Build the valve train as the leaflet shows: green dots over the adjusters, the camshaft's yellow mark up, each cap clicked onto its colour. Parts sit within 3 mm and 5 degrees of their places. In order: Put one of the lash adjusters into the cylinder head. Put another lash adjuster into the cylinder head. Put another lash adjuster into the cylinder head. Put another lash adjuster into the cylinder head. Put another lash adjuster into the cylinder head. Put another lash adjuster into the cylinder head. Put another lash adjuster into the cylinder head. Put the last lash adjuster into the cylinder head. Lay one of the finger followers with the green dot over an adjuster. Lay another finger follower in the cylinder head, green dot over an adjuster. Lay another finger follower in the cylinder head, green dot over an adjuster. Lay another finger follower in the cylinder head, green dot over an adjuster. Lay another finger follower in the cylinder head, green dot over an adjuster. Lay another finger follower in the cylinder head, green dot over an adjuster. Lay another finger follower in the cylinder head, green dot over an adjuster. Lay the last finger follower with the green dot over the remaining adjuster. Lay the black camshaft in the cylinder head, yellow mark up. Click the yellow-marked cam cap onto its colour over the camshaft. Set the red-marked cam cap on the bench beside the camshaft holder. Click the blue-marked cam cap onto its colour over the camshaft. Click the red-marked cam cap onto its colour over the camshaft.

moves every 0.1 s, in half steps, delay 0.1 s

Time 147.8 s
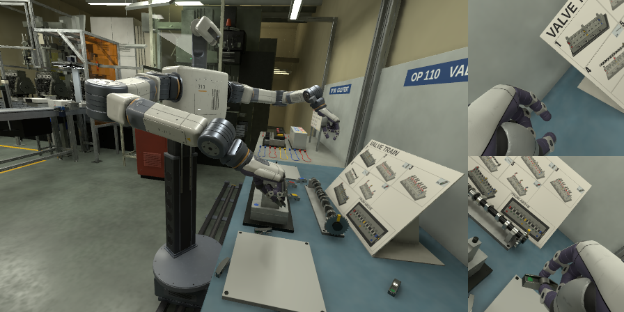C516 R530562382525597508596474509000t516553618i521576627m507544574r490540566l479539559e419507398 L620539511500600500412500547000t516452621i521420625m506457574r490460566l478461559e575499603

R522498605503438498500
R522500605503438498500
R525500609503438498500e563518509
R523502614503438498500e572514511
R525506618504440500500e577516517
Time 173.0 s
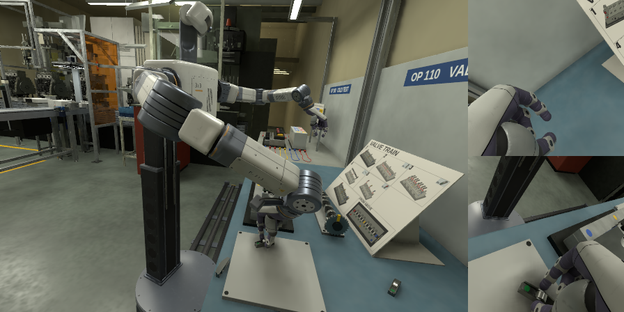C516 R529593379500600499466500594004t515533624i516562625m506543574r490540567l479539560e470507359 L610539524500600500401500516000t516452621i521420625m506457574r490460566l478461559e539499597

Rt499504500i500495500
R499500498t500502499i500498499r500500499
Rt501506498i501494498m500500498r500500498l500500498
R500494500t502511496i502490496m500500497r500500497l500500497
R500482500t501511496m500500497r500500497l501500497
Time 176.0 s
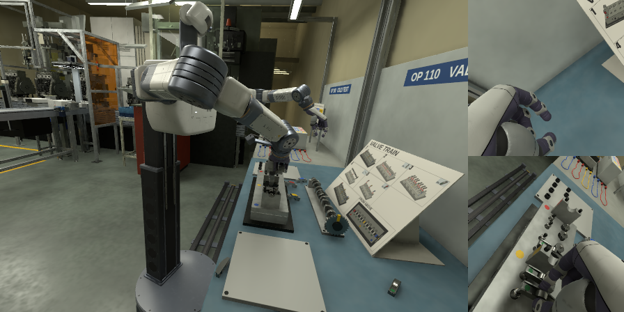C516 R541573437500600500519500598001t515536624i516559625m507545562r490542556l478541551e482491365 L610539524500600500401500516000t516452621i521420625m506457574r490460566l478461559e539499597

R501514502
R500512500e504502502
R500510500e504502502
R500506500e504498502 Le502494499
hold
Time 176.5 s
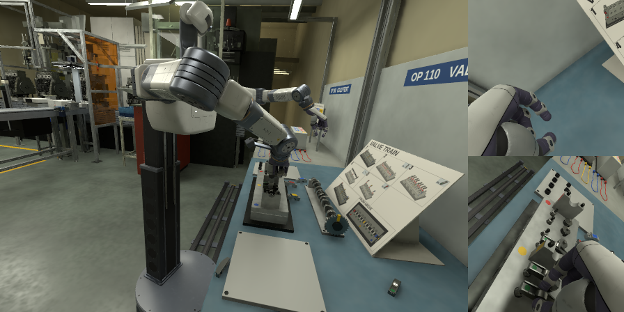C516 R541576437499600500521500598001t515536624i516559625m507545562r490542556l478541551e483492366 L610539524500600500401500516000t516452621i521420625m506457574r490460566l478461559e539498597

R500502500t502511497i501490497r500501499
hold
hold
hold
Rt501505498i501494498
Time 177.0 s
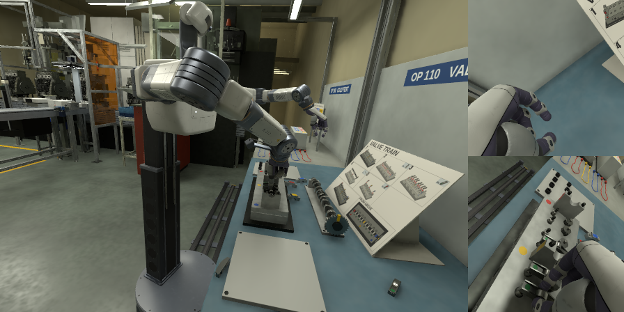C516 R541577437499600500521500598001t516536624i516559625m507545562r490543556l478541551e483492366 L610539524500600500401500516000t516452621i521420625m506457574r490460566l478461559e539498597

Rt500499500i500499500
Rt500498500i500502500
Rt500498500i500503500
hold
Ri500501500
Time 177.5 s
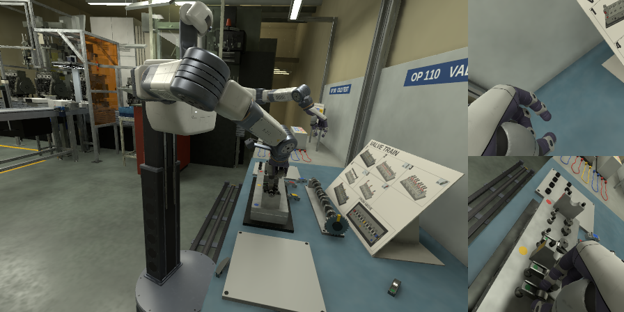C516 R541577437499600500521500598005t515533624i516562625m507545562r490543556l478541551e483492366 L610539524500600500401500516000t516452621i521420625m506457574r490460566l478461559e539498597

R500498500t500498500i500499500m500500502r500499502l500499502
R500494500i500499500m500499507r500498506l500498505
R500486500m500499505r500499505l500499504
R500480500m500499507r500499503
R500480500m500500505r500500502l501500502
R500484500m499500505r500500502
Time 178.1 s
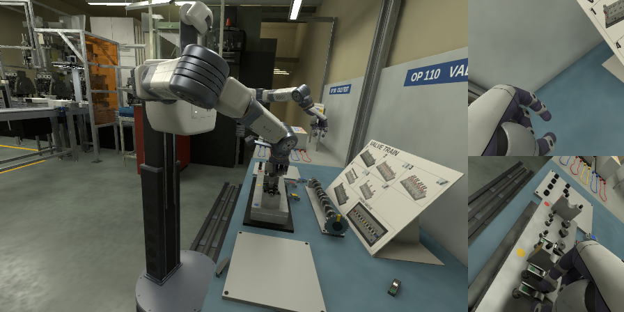C516 R541574437499600500521500598006t515532624i516562625m507543571r490541562l478540556e483491365 L610539524500600500401500516000t516452621i521420625m506457574r490460566l478461559e539498597

R500490500r500500502
Rm500500502r500500502l500500502
Rr500500502
Rr500500502
Rl501500501
R500498500t500494500i499506500r500499501
R500490500t500482500i499518500
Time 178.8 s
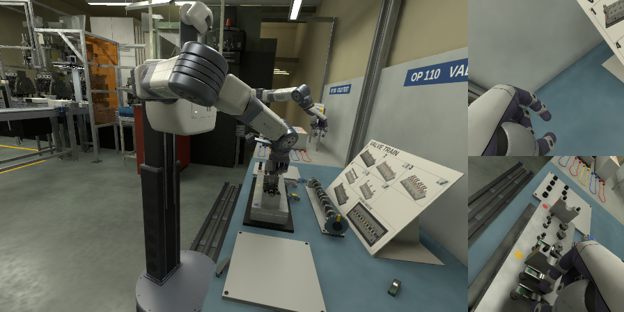C516 R541572437499600500521500598006t515531624i516562625m507543574r490541565l479539559e483490365 L610539524500600500401500516000t516452621i521420625m506457574r490460566l478461559e539498597

R499480498t499475500i499526500
R499466494501492502500t500480500
R495456487501480506500
R487454470501466509500e492494495
R478458455502458511500e492496495
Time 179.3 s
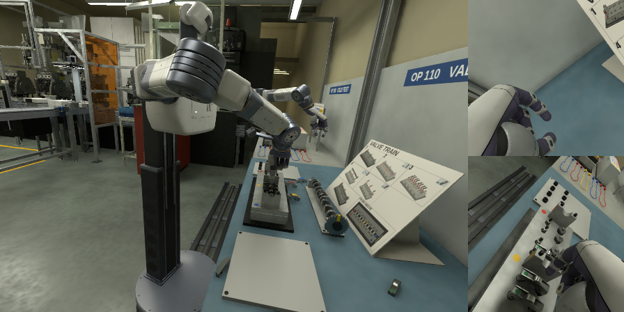C516 R540565435497600500513500599045t515506625i515588625m506544574r490540566l479539559e481488364 L610539524500600500401500516000t516452621i521420625m506457574r490460566l478461559e539498597

R471466438500448512500e496496498
R465474428499442514500
R463484425495438515500
R463492429495436515500
R466498434493436516500e521498516
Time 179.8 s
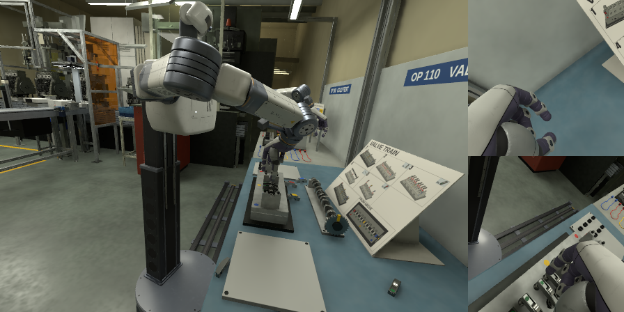C516 R532559420488599496469501595046t515505625i515588625m506544574r490540566l479539559e481489364 L610539524500600500401500516000t516452621i521420625m506457574r490460566l478461559e539498597

R467500436492436514500e522490517
R468502438489436513500e522490517
R466504439488436512500e518488515
R466506439487436513500
R466506439486436511500
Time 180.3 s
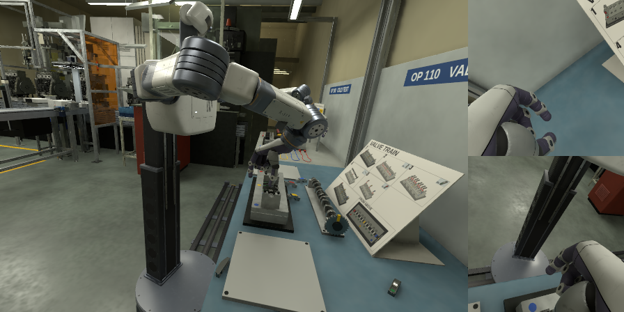C516 R524559404484597482426500567046t515505625i515588625m506544574r490540566l479539559e484486367 L610539524500600500401500516000t516452621i521420625m506457574r490460566l478461559e539498597

R467508440484436509500
R466508443485436506500e498482501
R466510443484436505500
R465510441484438505500
R464514442485438502500
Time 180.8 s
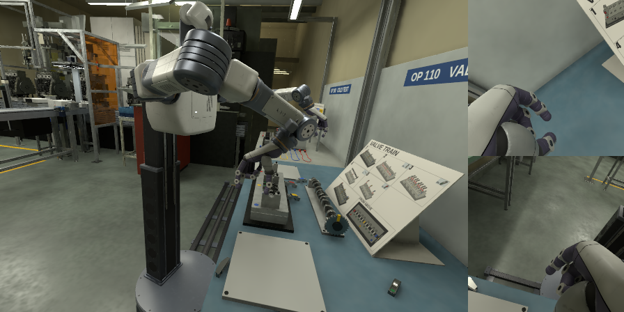C516 R517560391492594466403501526046t515505625i515588625m506544574r490540566l479539559e484484367 L611539524500600500401500516000t516452621i521420625m506457574r490460566l478461559e539498597

R465516441484438500500
R465518441486438499500e467484480
R464522442485438497500e464484479
R463526441486436496500
R462532439485436495500
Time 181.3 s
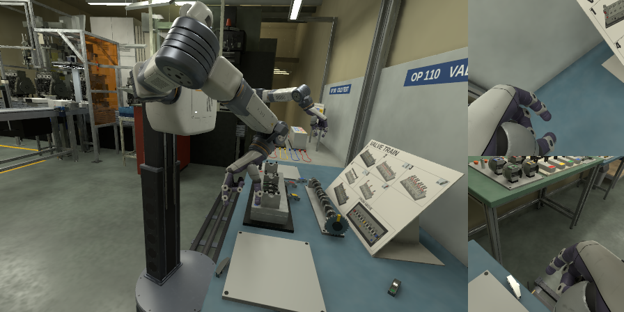C516 R509564375515588455405500470046t515505625i515588625m506544574r490540566l479539559e475480361 L610539524500600500401500516000t516452621i521420625m506457574r490460566l478461559e539498597

R463540438487438494500
R464548440488438491500e434518467
R468560445489438490500e419544462
R470570453489442490500e408564459
R476572463492448491500e412572468
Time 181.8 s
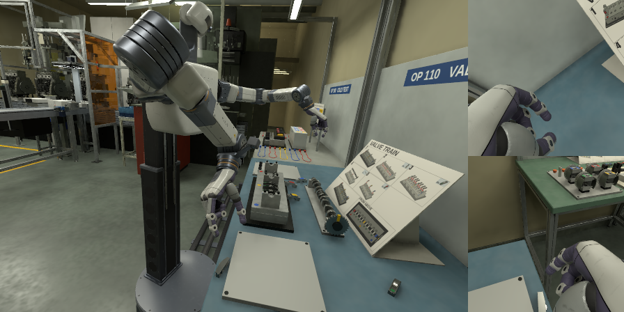C516 R502574363540583460429500430046t515505625i515588625m506544574r490540566l479539559e462483354 L610539524500600500401500516000t516452621i521420625m506457574r490460566l478461559e539498597

R480570474494456490500e421566477 Le498502501
R489560486496466493500e439558487
R494546494497478495500e458544492
R499528498e473536497
R499516498e483522498
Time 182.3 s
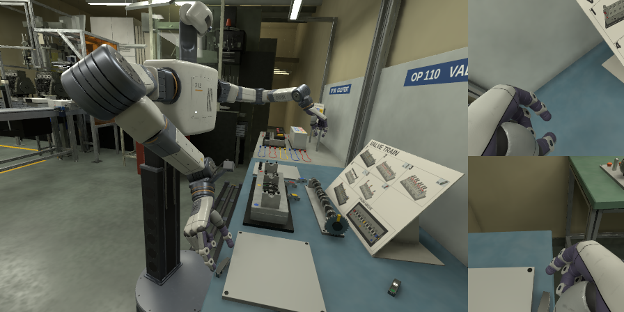C516 R499588358556578472456500410046t515505625i515588625m506544574r490540566l479539559e446498349 L610539524500600500401500516000t516452621i521420625m506457574r490460566l478461559e539499597

hold
R500504500
R500502500
hold
hold
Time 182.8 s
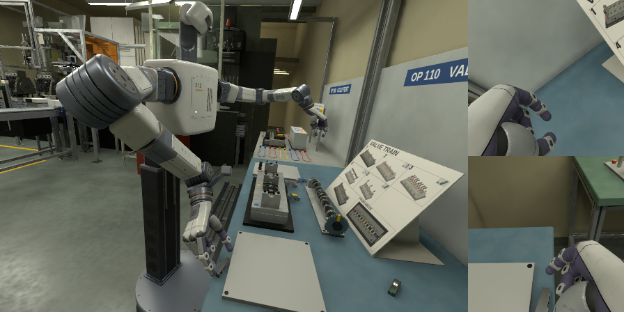C516 R499591357557578473457500410046t515505625i515588625m506544574r490540566l479539559e444501349 L610539524500600500401500516000t516452621i521420625m506457574r490460566l478461559e539498597

R500510500
R500520500e496520500
R500526500500498500500e491526501
R499524498e494522501
R500520500e502518503
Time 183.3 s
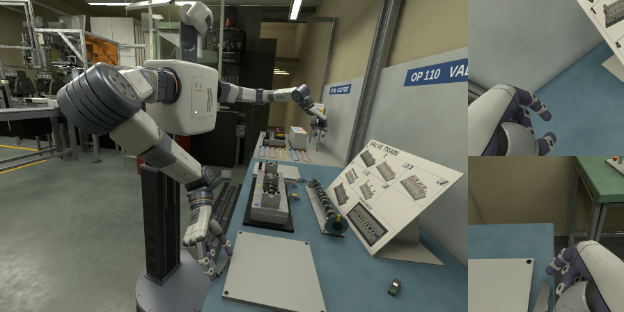C516 R499595357557578473457500409046t515505625i515588625m506544574r490540566l479539559e443505350 L610539524500600500401500516000t516452621i521420625m506457574r490460566l478461559e539499597

R500514500e505514504
R502514499e505508501
Rt496500500
hold
Rt494500500
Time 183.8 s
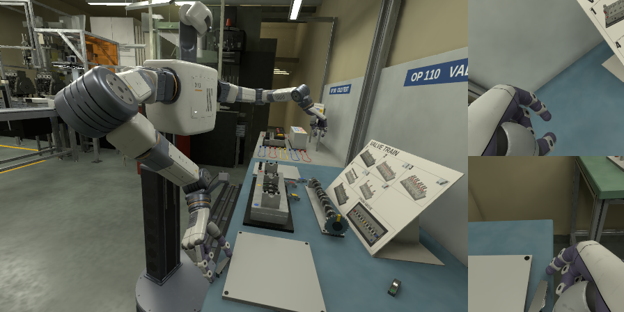C516 R498596358558577474458501409046t519505624i515588625m506544574r490540566l479539559e442505350 L610539524500600500401500516000t516452621i521420625m506457574r490460566l478461559e539499597

hold
Rt493500500
Rt492500499
hold
R507506496t492500499
R507506496t492500500
R508506498
hold
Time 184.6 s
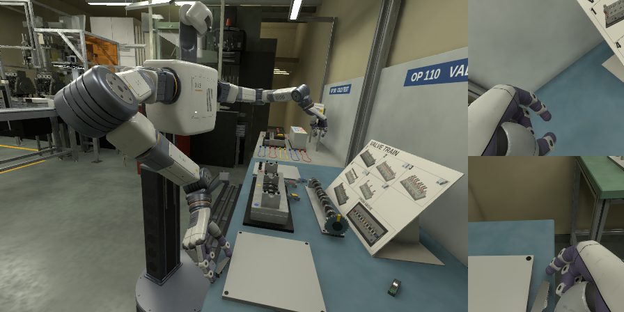C516 R499595358558577474458501409045t514506624i515588625m506544574r490540566l479539559e442505350 L610539524500600500401500516000t516452621i521420625m506457574r490460566l478461559e539499597

R505508497t494499500
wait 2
R500506496
R496504493t495499500
R495504491t496499500
R497502490t502500500e488506500
R495504491t504501500e480508498
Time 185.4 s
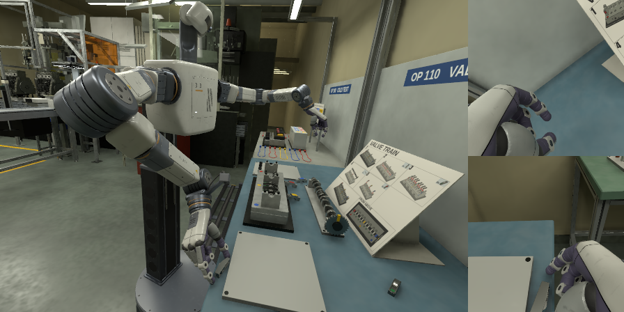C516 R498596356557578474458500409047t510504624i515588625m506544574r490540566l479539559e441505349 L611539524500600500401500516000t516452621i521420625m506457574r490460566l478461559e539499597

R494506490t505501500e479514501
R496506493e488508500
R499506494e496504500
R501504497e502498499
Rt500502500
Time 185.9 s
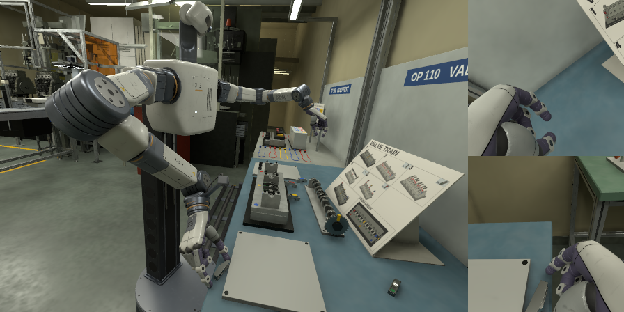C516 R497596355557578473458500409047t516504624i515588625m506544574r490540566l479539559e438507349 L610539524500600500401500516000t516452621i521420625m506457574r490460566l478461559e539499597

hold
hold
R490498503498492492500
R483496510497482483500t499502501e455504499
R474496520496476477500t499501501e434516502
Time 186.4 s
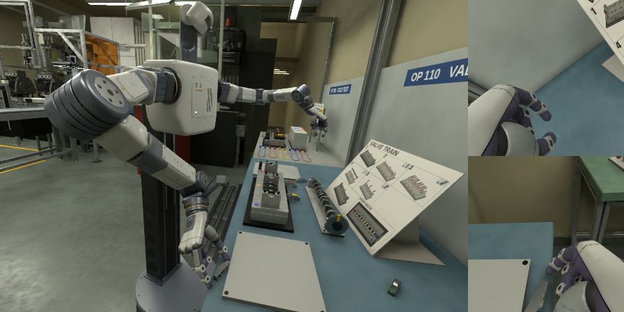C516 R497596355560576474460500408045t516506624i515588625m506544574r490540566l479539559e438507349 L611539524500600500401500516000t516452621i521420625m506457574r490460566l478461559e539499597

R477498528495472475500t499500500e436522505
R483502531493472476500t500499500e446524506
R494504529494474478500e460524507
R503504517496482486500e475516505
R510502506e486510504
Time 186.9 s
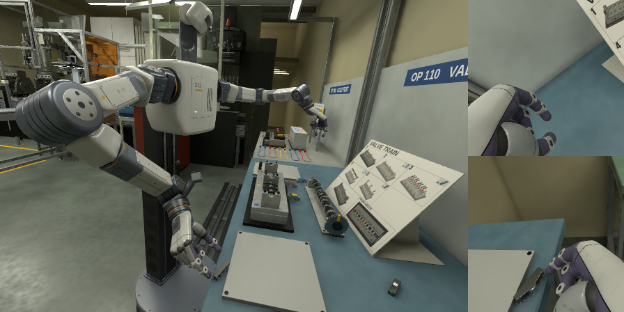C516 R494596362577562486482501402046t515505625i515588625m506544574r490540566l479539559e423512351 L610539524500600500401500516000t516452621i521420625m506457574r490460566l478461559e539499597

R516500495501498497500e501504502
R517500493
R517500493
R515500494
hold
